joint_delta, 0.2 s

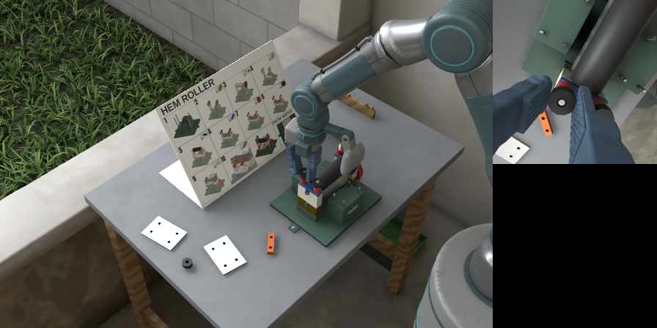R joints -14 27 113 -1 41 -93, 510 120 154, 0 -1 -100, -95 -31 0, 24. Torso joints 193. Base. Camera -177 818 1189, 56 -42 -72, -62 -78 -3

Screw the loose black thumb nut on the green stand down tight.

R494501497509500809476 B500500500
